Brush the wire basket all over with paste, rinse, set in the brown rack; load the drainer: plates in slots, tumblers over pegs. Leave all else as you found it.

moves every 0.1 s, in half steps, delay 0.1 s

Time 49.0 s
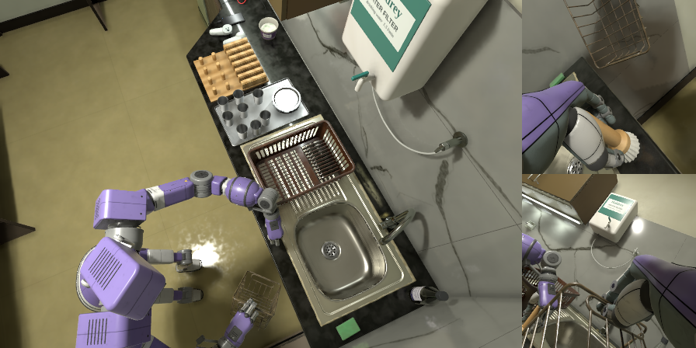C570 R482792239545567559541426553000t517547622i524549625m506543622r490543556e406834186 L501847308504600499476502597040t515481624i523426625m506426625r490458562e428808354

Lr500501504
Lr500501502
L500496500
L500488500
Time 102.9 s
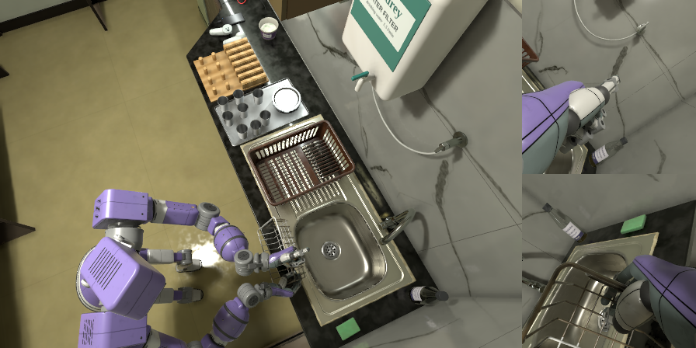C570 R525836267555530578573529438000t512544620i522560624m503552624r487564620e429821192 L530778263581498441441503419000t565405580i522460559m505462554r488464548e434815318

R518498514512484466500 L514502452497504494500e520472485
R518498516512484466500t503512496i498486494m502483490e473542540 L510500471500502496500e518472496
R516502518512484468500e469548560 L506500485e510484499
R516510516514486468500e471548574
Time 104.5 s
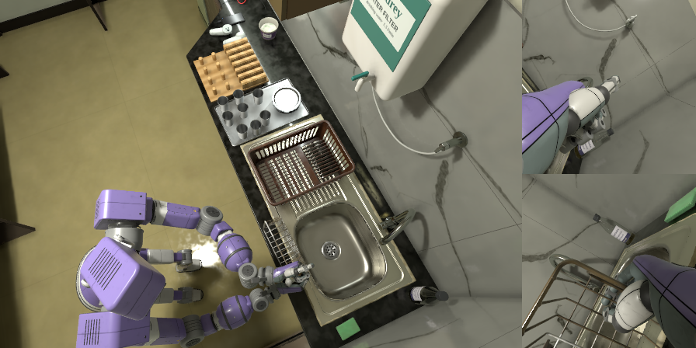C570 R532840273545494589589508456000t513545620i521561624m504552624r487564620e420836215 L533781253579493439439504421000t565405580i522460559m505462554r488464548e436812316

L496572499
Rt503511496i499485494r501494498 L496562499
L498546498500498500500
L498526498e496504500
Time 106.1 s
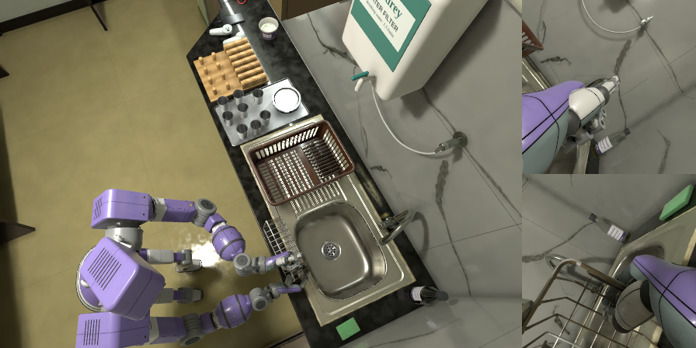C570 R531841273546494589589509455000t514545620i521561624m504552624r487564620e419836215 L526796267579494439439505421000t565405580i522460559m506462554r488464548e427822331

L477512557
L479512557
L479512555
L477512555
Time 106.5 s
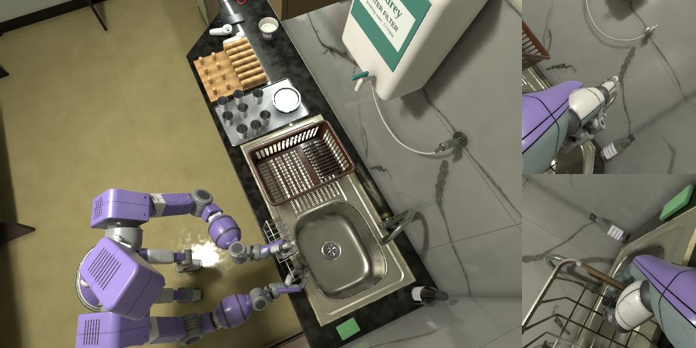C570 R531841273546494589589509455000t514545620i521561624m504552624r487564620e419836216 L521796278579494439440505421000t565405580i522460559m506462555r488464548e422823342

L477512557
L477512557
L477512555
L476512553
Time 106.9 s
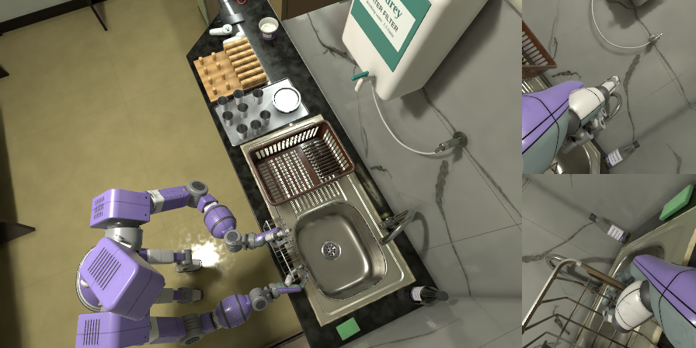C570 R531841273546494589589509455000t514545620i521561624m504552624r487564620e419836216 L516796289579494439440505420000t565405580i522460559m506462555r488464548e416823352

L477512555
L477512555
L478512551
L483510542
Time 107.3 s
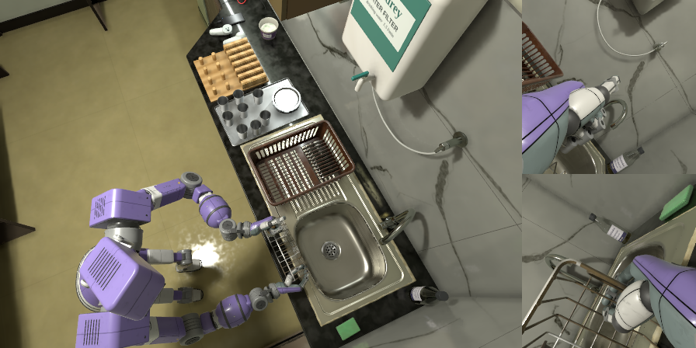C570 R531841273546494589589509455000t514545620i521561624m504552624r487564620e419836215 L511796299579494439440505420000t565405580i522460559m506462555r488464548e410821361

L489510528
hold
hold
hold
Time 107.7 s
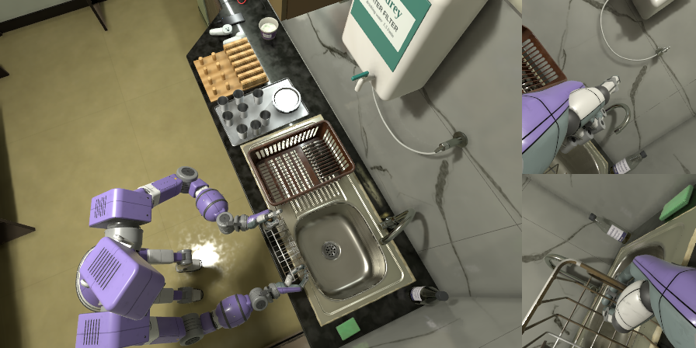C570 R531841273546494589589509455000t514545620i521561624m504552624r487564620e419836215 L509796303579494439440505420000t565405580i522460559m506462554r488464548e407821364

L507512491
L515514478e516508480
L521514461
L526512450
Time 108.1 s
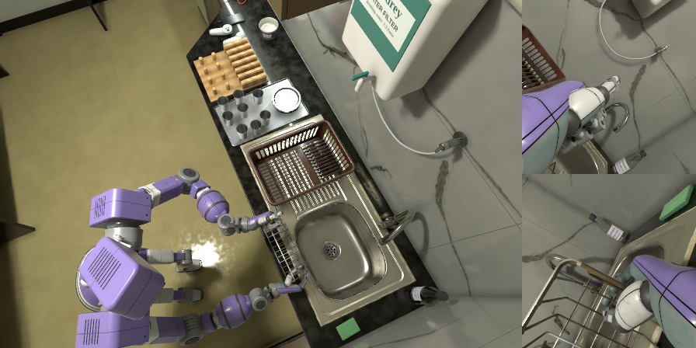C570 R531841273546494589589509455000t514545620i521561624m504552624r487564620e419836215 L512796300579495439440505420000t565405580i522460559m506462554r488464547e411821361

Rt504511496 L525512444
L525512444
L525512444
L525512442
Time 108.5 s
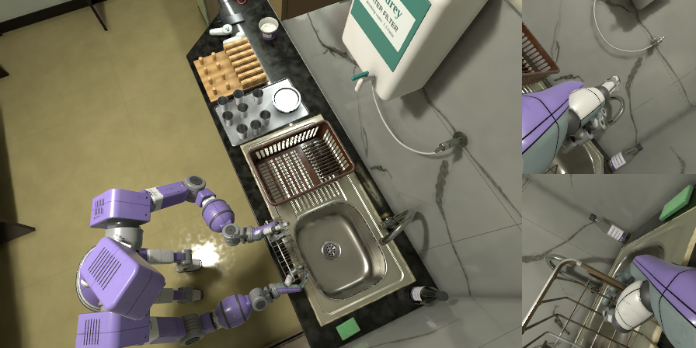C570 R531841273546494589589509455000t514545620i521561624m504552624r487564620e419836215 L517796289579495439439505421000t565405580i522460559m506462554r488464547e418822351

L523512445
L525512444
L525512444
L523512445
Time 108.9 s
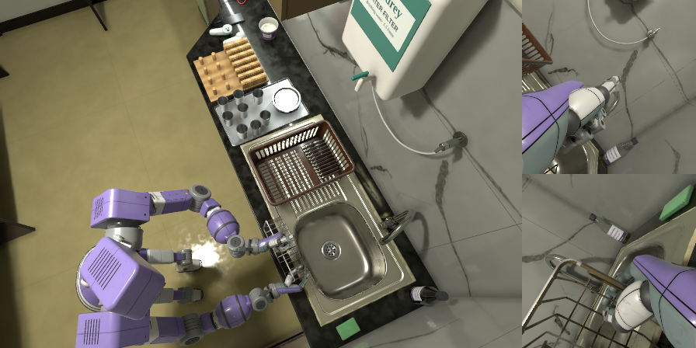C570 R531841273546494589589509455000t514545620i521561624m504552624r487564620e419836215 L522796278579495439439505421000t565405580i522460559m506462554r488464547e423823340

L523512445
L525512442
L525512444
L525512444e517492445
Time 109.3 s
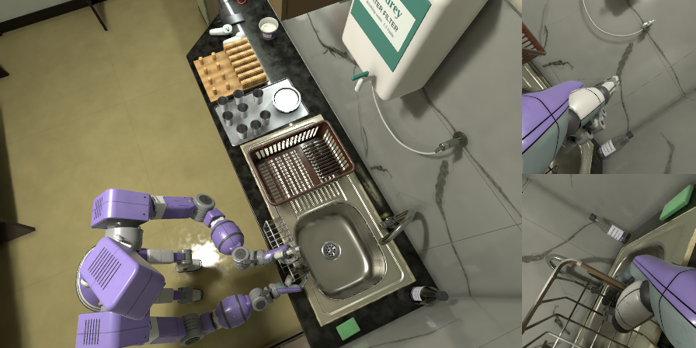C570 R531841273546494589589509455000t514545620i521561624m504552624r487564620e419836215 L527796267579495439439505421000t565405580i522460559m506462554r488464547e428821329

L524512447
L524512447
L520512453
L516512466
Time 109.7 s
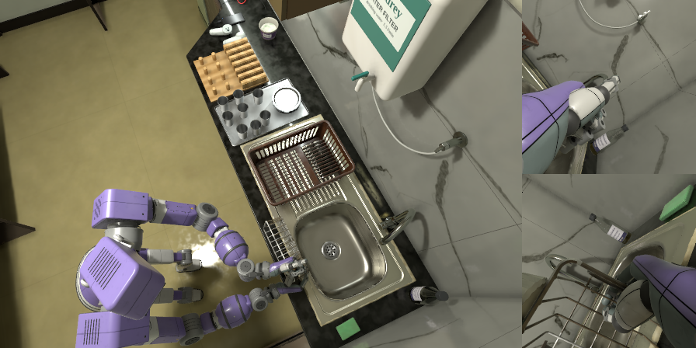C570 R531841273546494589589509455000t514545620i521561624m504552624r487564620e419836215 L531796256579495439439505421000t565405580i522460559m506462554r488464547e431818320

L502512498
L486512530
L478512549
L479512555e478518553
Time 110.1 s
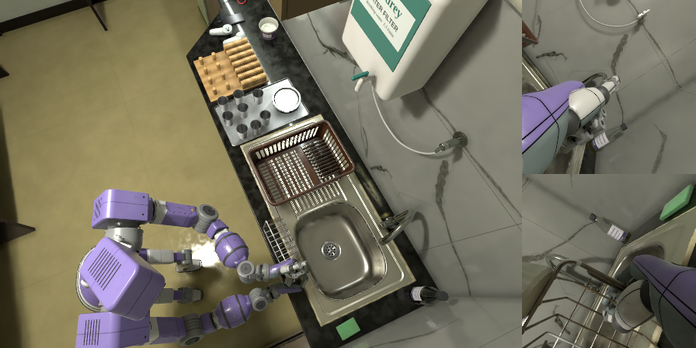C570 R531841273546494589589509455000t514545620i521561624m504552624r487564620e419836215 L529796260579494439439505421000t565405580i522460559m506462554r488464548e430820323

L477512557
L477512557
L478512553
L483512544
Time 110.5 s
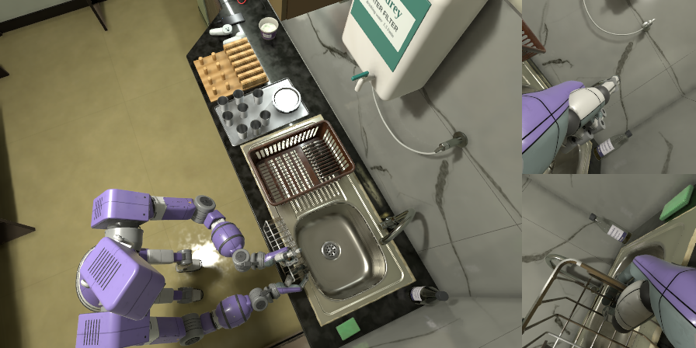C570 R531841273546494589589509455000t514545620i521561624m504552624r487564620e419836215 L525796270579494439439505421000t565405580i522460559m506462554r488464548e426822333

L497512512
L512512480498500498500
L519512457
L524512449
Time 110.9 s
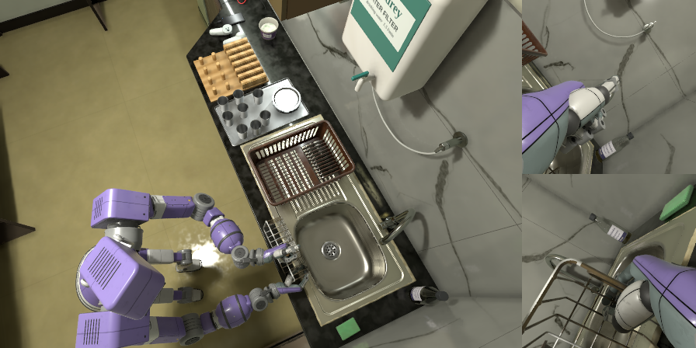C570 R531841273546494589589509455000t514545620i521561624m504552624r487564620e419836215 L526796269579495439439505421000t565405580i522460559m506462554r488464548e427822331

L525512444
L523512445e517490445
L522512451
L519512457
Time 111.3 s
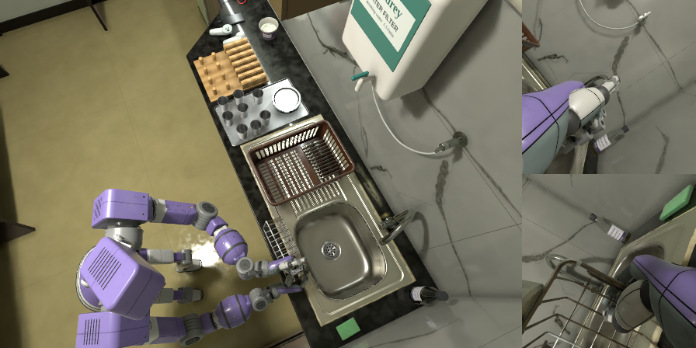C570 R531841273546494589589509455000t514545620i521561624m504552624r487564620e419836215 L531796258579495439439506421000t565405580i522460559m506462554r488464547e431819321

L511512472
hold
R500500502500500500500 L502512500
hold
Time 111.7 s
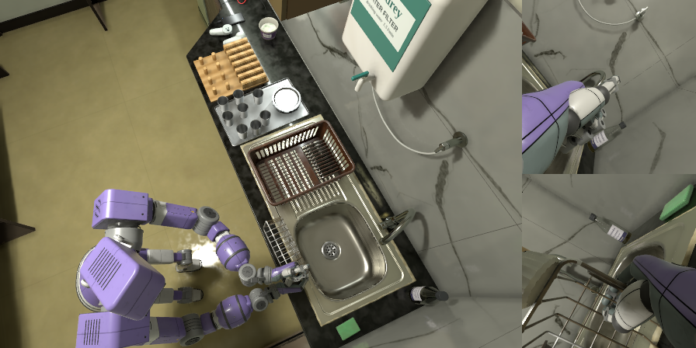C570 R531841273545494589589509455000t514545620i521561624m504552624r487564620e419836215 L532796254579495439439505421000t565405580i522460559m506462554r488464548e432818317

hold
L502502500
L506492503
L521476509
L536466516
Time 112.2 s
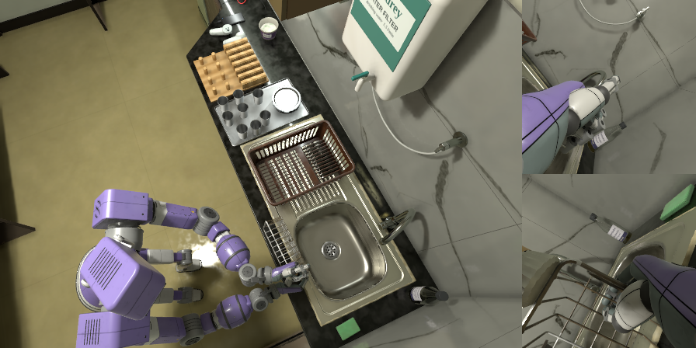C570 R532841273545494589589509455000t514545620i521561624m504552624r487564620e420836215 L533795255579494439439504421000t565405580i522460559m505462554r488464548e433817317

L545490519
L547520518
L532534514
L513534506
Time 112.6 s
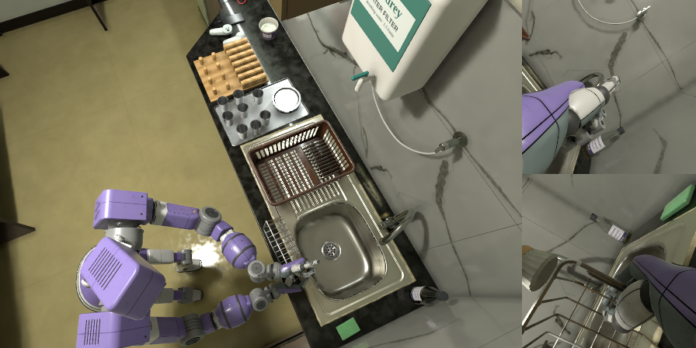C570 R532841273545494589589509455000t514545620i521561624m504552624r487564620e419836215 L543795259579493439440504420000t565405580i522460559m505462554r488464548e435813315

L500524502
L498514500
L498512500
hold
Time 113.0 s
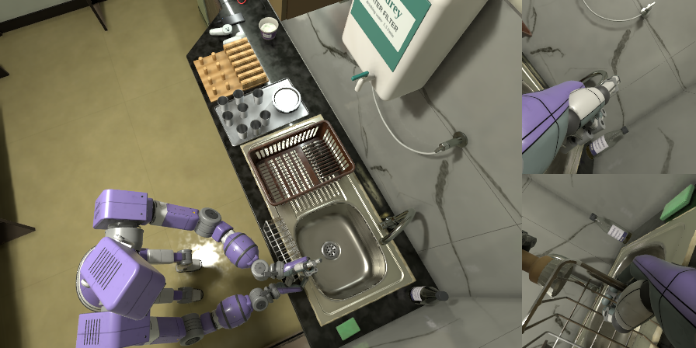C570 R531841273545494589589509455000t514545620i521561624m504552624r487564620e419836215 L543798259579493439439505421000t565405580i522460559m506462554r488464548e435814315

R502500500
hold
L498510502e499500504
L494512513e496506517
